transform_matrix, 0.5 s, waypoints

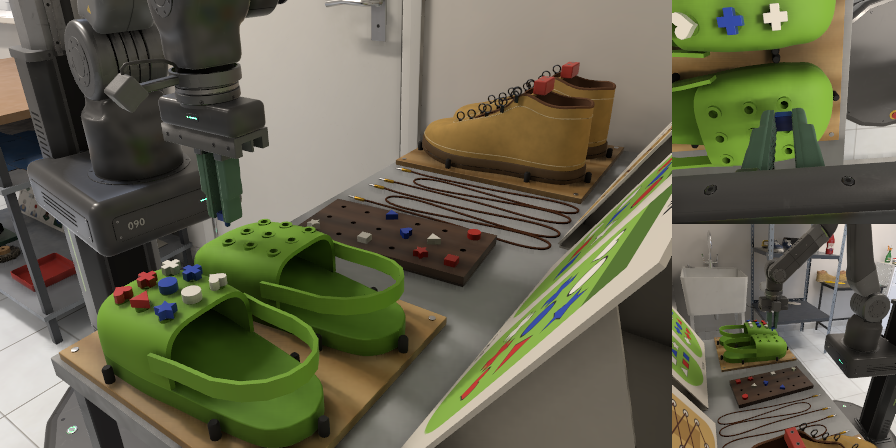R 441 -76 115, 0 0 -100, -99 -15 0, 14. Camera 926 -365 365, -65 61 -45, 70 72 -4
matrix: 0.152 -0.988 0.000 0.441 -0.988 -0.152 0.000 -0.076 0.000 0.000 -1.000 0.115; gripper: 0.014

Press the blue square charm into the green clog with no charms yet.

matrix: 0.152 -0.988 0.000 0.441 -0.988 -0.152 0.001 -0.077 -0.001 0.000 -1.000 0.088; gripper: 0.000
